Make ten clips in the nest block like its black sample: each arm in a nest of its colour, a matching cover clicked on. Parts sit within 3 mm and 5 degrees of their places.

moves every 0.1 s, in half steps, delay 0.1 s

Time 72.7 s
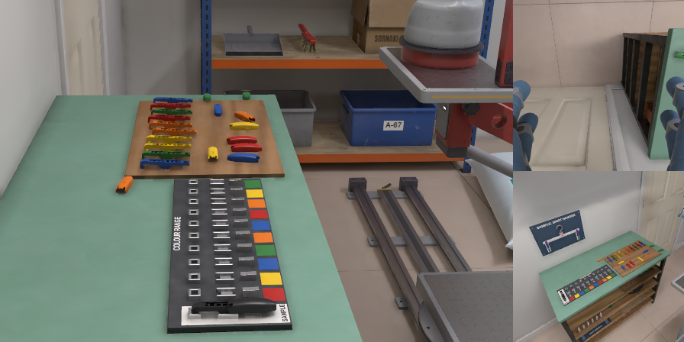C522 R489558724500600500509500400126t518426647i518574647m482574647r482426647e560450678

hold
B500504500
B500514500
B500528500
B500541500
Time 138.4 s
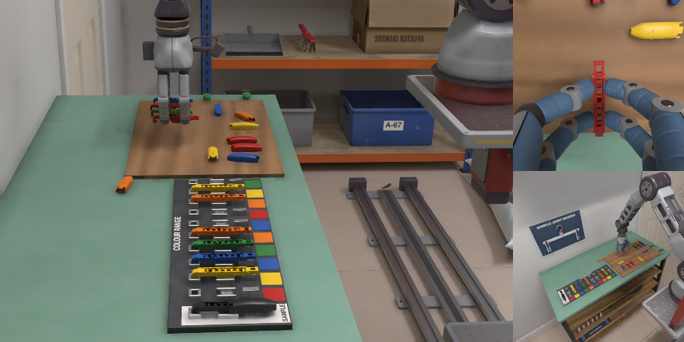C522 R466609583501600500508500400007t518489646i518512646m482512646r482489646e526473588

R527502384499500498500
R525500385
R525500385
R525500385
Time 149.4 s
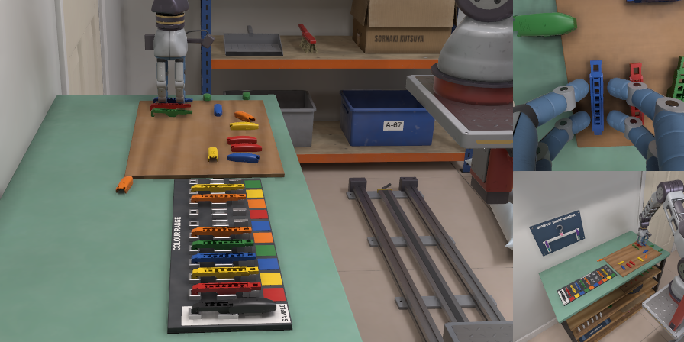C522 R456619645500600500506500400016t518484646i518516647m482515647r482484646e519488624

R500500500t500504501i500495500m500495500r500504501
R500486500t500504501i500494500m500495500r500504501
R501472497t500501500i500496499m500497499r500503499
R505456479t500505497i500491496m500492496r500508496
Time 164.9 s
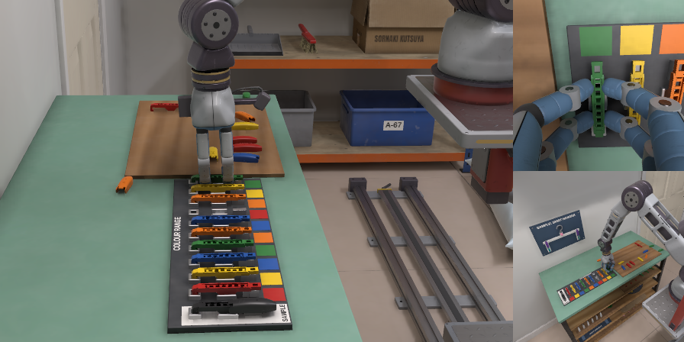C522 R487618539505600500509500400007t518488646i518511647m482512646r482488646e531476561

hold
Rt500499500i500501500m500501500r500499500
Rr500499500
Rt500497500i500503500m500503500r500497500
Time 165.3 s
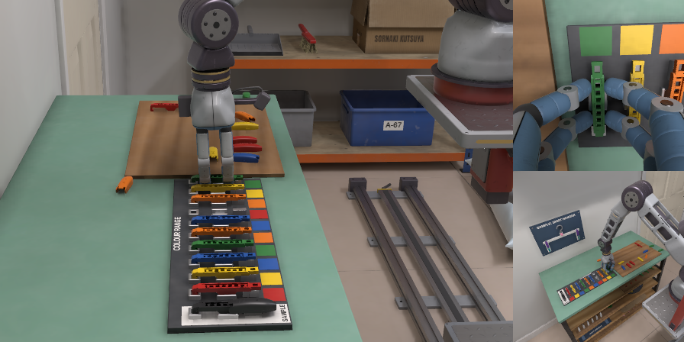C522 R487618539505600500509500400011t518486647i518513647m482513647r482486647e531476561

hold
Ri500503500
hold
Rm500501500
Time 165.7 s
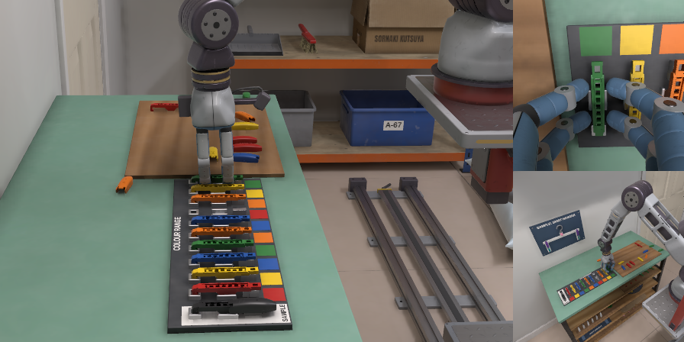C522 R487618539505600500509500400016t518484647i518516647m482516647r482484647e531476561

hold
Ri500500499
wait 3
R500496500
R500484500
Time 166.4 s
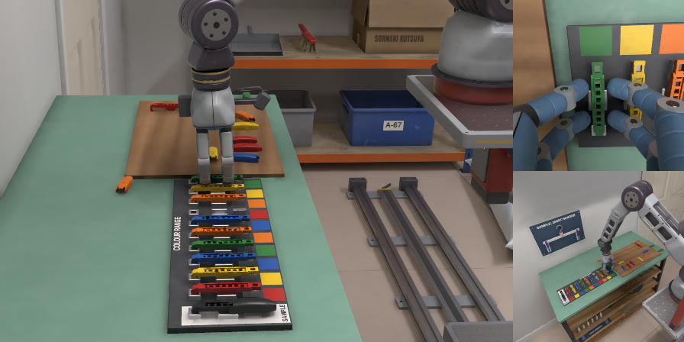C522 R487618539505600500509500400017t518483647i518517646m482517647r482483647e531476561

R499470503
R495460521
R488456544500498500500
R477466574501498502500
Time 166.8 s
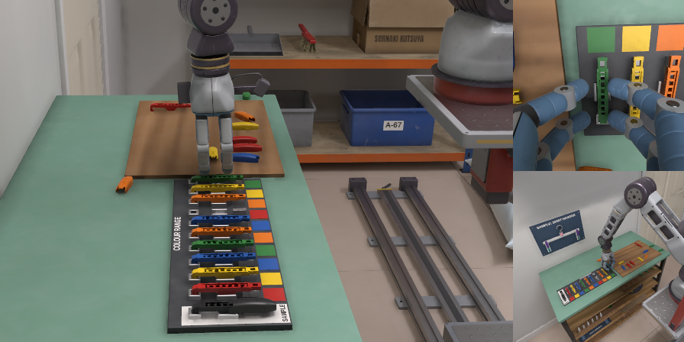C522 R486612542505600500509500400017t518483647i518517646m482517647r482483647e533473562

R470482596501498502500
R465494609501498502500
R466498611501496502500
R466500611
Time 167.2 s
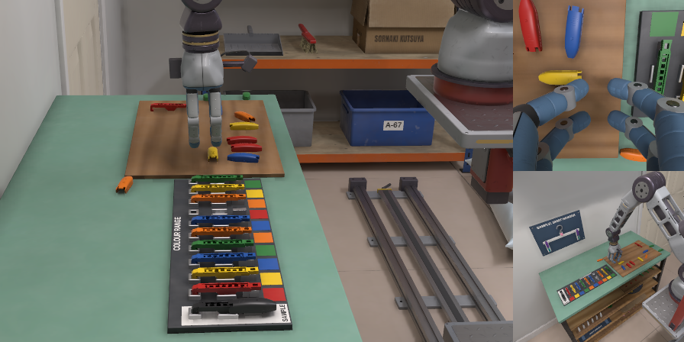C522 R480608561504600500510500401017t518483647i518517646m482517647r482483647e533469574

R464500612501498502500
R464500612501498502500
R465500609501496502500
R465500609
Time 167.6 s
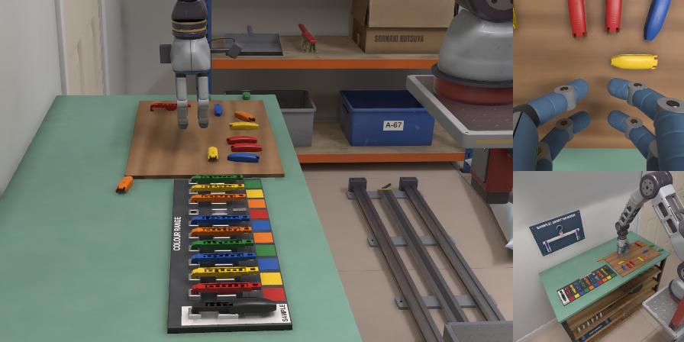C522 R473608584503600500512500401017t518483647i518517646m482517647r482483647e529470587

R465500609501498502500
R466500611501498502500
R466500611501496502500
R464502612
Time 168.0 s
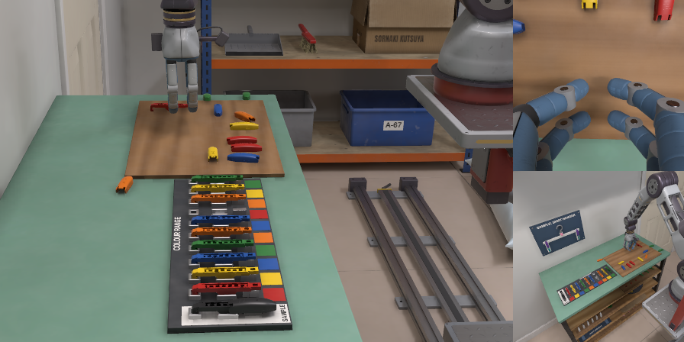C522 R466608606502600500514500401017t518483647i518517646m482517647r482483647e527473599

R465504609501498502500
R468512601501498502500
R472516588501496502500
R480520566
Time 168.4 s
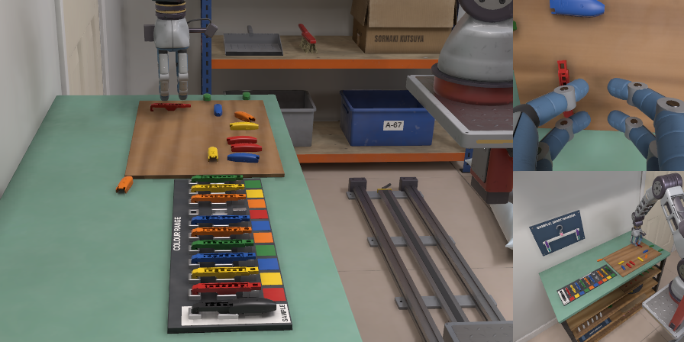C522 R459610627501600500516500401017t518483647i518517646m482517647r482483647e524478611

R488518544
R493512521501500502500
hold
hold
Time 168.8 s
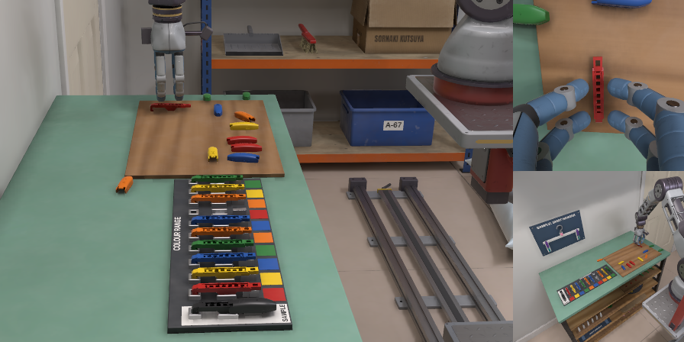C522 R456613636500600500517500402017t518483647i518517646m482517647r482483647e521483617

hold
R501510497
R501518497500502500500
R502522499
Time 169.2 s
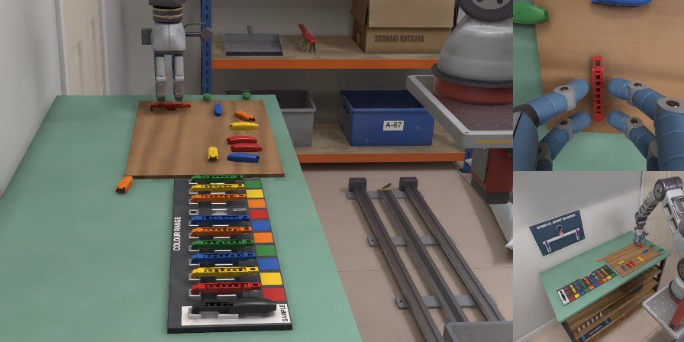C522 R456614635500600500517500402017t518483647i518517646m482517647r482483647e521483617

R500518500
R500516500
R500514500
R500508500
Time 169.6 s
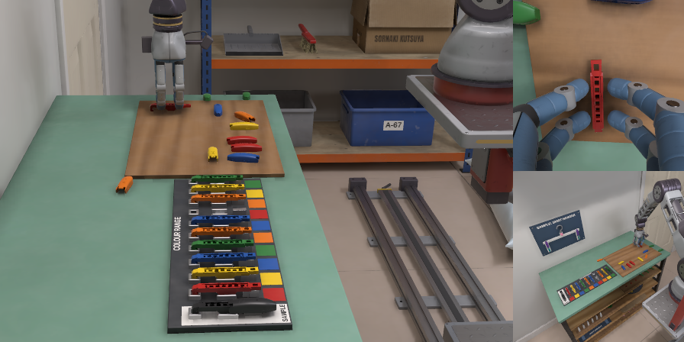C522 R456618635500600500516500401017t518483647i518517646m482517647r482483647e519486618

hold
hold
R500502500t500502500i500499500m500498500r500502500
Rt500505500i500496500m500495500r500505500
Rt500505500m500495500
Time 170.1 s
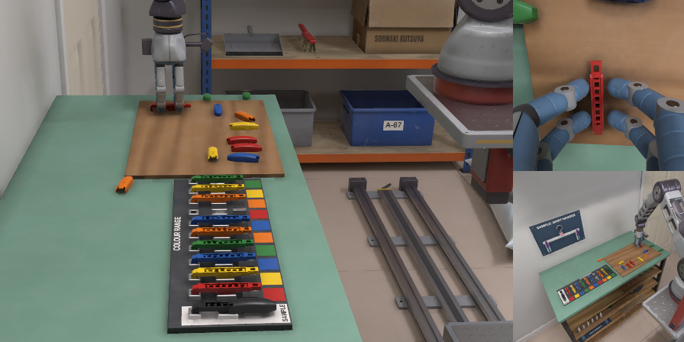C522 R456619635500600500516500401016t518485647i518516646m482516647r482484647e519486618

R500498500t500505500i500496500m500495500r500505500
R500486500i500498500m500497500r500502500
R501472497t500504498i500495498m500494498r500505498
R506456477t500506496i500490495m500489495r500510495
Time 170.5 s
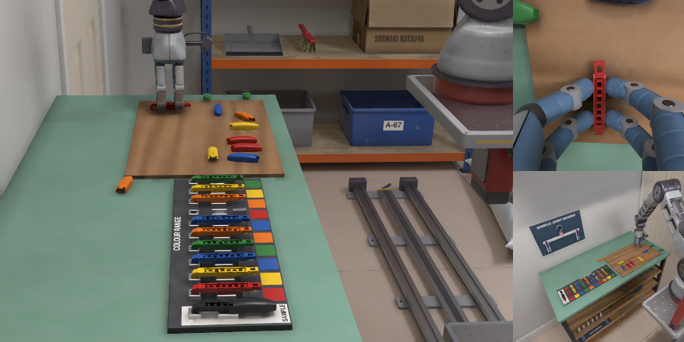C522 R456617635500600500516500401010t518489647i518514647m482513647r482487647e519486618

R512454452t500509495i500486494m500486493r500514493
R520462420r500513494
R526480400499502498500t500508497
R530492386
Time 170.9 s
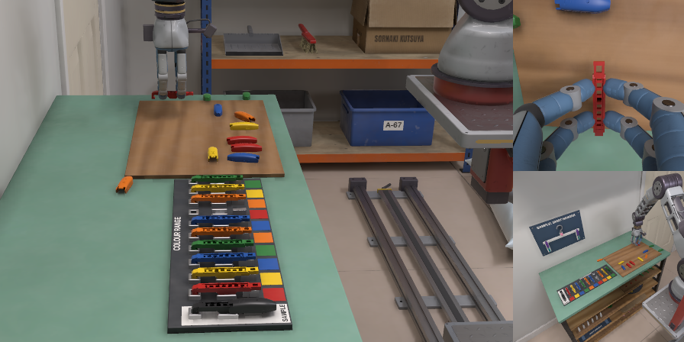C522 R459609624500600500516500401007t518489646i518513646m482512646r482489646e523479612

R529498385499502498500
R531500384499502498500
R531500384
R529500385499502498500
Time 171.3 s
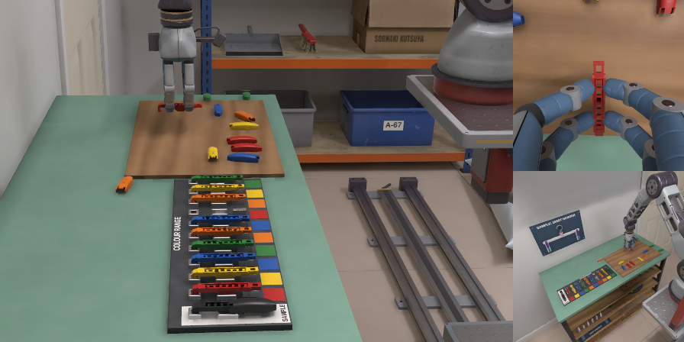C522 R466608600501600500515500401007t518489646i518512646m482512646r482489646e526474599

R529500385499502498500
R530502386499502498500
R532500385499502498500
R529500385
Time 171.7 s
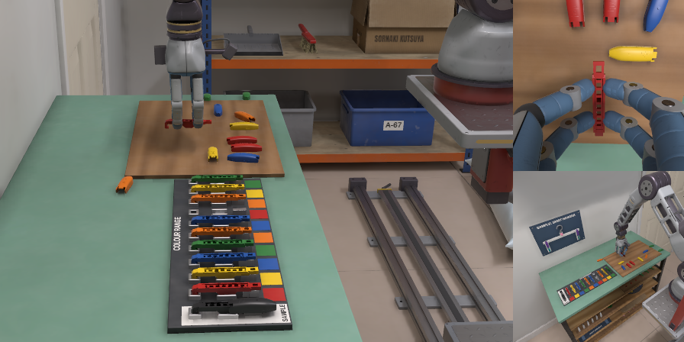C522 R472608577502600501513500401007t518489646i518512646m482512646r482489646e529471586

R529500385499502498500
R529500385
R529500385499502498500
R529500385
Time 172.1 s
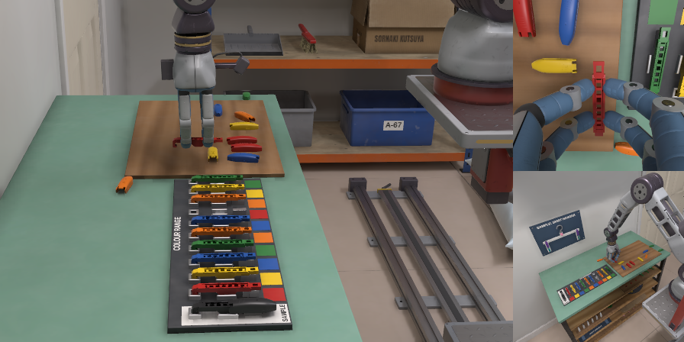C522 R478608553503600501512500401007t518489646i518512646m482512646r482489646e532471572

R529500385499502498500
R530500386
R528504387499502498500
R528510394499504498500
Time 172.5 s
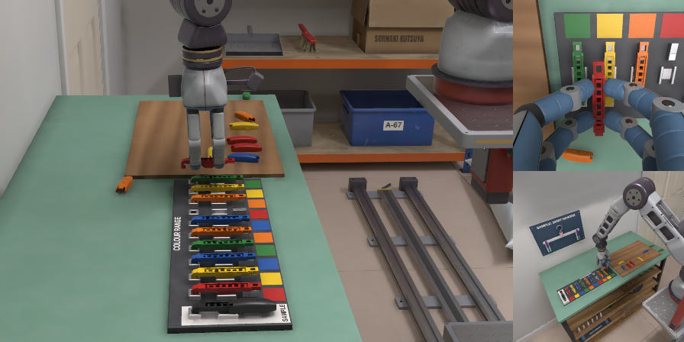C522 R485608530504600501511500401007t518489646i518512646m482512646r482489646e535472559

R524516405
R519518430
R512518453
R504510478
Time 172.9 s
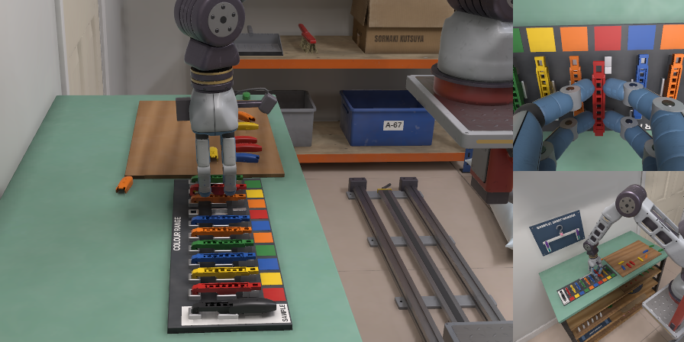C522 R489612513504600501509500400007t518489646i518512646m482512646r482489646e537477548

R503506492
hold
hold
R501510502500498500500
R501520502500496500500
